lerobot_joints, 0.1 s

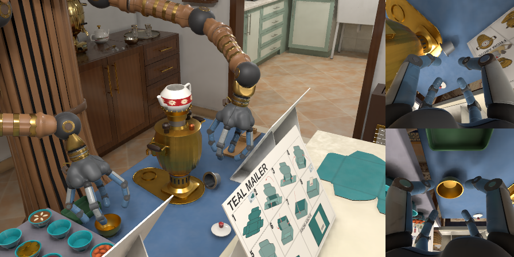R joints 74 71 -121 122 36 -65 20, 576 -316 786, 37 0 -93, 66 70 27, 104, tips 0 -62 179, 62 0 179, 0 62 179, -62 0 179. L joints 23 77 -99 64 96 -76 -47, 781 82 857, -15 -18 -97, -8 98 -17, 64, tips 0 42 179, 42 0 178, 0 -42 179, -42 0 179. Torso joints 358. Base. Camera 1306 -900 1504, -50 74 -45, 83 55 -2
{"right_j1.pos": 74.3, "right_j2.pos": 70.9, "right_j3.pos": -121.5, "right_j4.pos": 122.4, "right_j5.pos": 35.6, "right_j6.pos": -65.3, "right_j7.pos": 20.1, "right_grip.pos": 53, "right_thumb_x.pos": 0.0, "right_thumb_y.pos": -61.9, "right_thumb_z.pos": 178.9, "right_index_x.pos": 61.9, "right_index_y.pos": 0.1, "right_index_z.pos": 178.9, "right_middle_x.pos": 0.2, "right_middle_y.pos": 62.0, "right_middle_z.pos": 178.9, "right_ring_x.pos": -61.7, "right_ring_y.pos": 0.2, "right_ring_z.pos": 179.1, "left_j1.pos": 23.3, "left_j2.pos": 77.4, "left_j3.pos": -98.9, "left_j4.pos": 64.0, "left_j5.pos": 96.4, "left_j6.pos": -76.1, "left_j7.pos": -47.1, "left_grip.pos": 33, "left_thumb_x.pos": 0.0, "left_thumb_y.pos": 42.0, "left_thumb_z.pos": 178.9, "left_index_x.pos": 41.8, "left_index_y.pos": 0.1, "left_index_z.pos": 178.4, "left_middle_x.pos": 0.4, "left_middle_y.pos": -42.0, "left_middle_z.pos": 178.8, "left_ring_x.pos": -42.1, "left_ring_y.pos": 0.1, "left_ring_z.pos": 178.6, "t1.pos": 358.2, "forward.pos": 0.0, "left.pos": 0.0, "turn_left.pos": 0.0}

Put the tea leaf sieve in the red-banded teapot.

{"right_j1.pos": 74.3, "right_j2.pos": 71.0, "right_j3.pos": -121.4, "right_j4.pos": 122.4, "right_j5.pos": 35.7, "right_j6.pos": -65.3, "right_j7.pos": 20.1, "right_grip.pos": 53, "right_thumb_x.pos": 0.0, "right_thumb_y.pos": -62.1, "right_thumb_z.pos": 179.0, "right_index_x.pos": 62.0, "right_index_y.pos": 0.1, "right_index_z.pos": 178.9, "right_middle_x.pos": 0.2, "right_middle_y.pos": 62.1, "right_middle_z.pos": 178.8, "right_ring_x.pos": -61.6, "right_ring_y.pos": 0.2, "right_ring_z.pos": 179.0, "left_j1.pos": 25.3, "left_j2.pos": 74.7, "left_j3.pos": -100.6, "left_j4.pos": 65.9, "left_j5.pos": 95.2, "left_j6.pos": -73.5, "left_j7.pos": -50.3, "left_grip.pos": 33, "left_thumb_x.pos": 0.0, "left_thumb_y.pos": 41.5, "left_thumb_z.pos": 178.1, "left_index_x.pos": 41.9, "left_index_y.pos": 0.1, "left_index_z.pos": 178.4, "left_middle_x.pos": 0.4, "left_middle_y.pos": -42.1, "left_middle_z.pos": 178.7, "left_ring_x.pos": -42.1, "left_ring_y.pos": 0.2, "left_ring_z.pos": 178.6, "t1.pos": 357.5, "forward.pos": -0.1, "left.pos": 0.0, "turn_left.pos": 0.0}
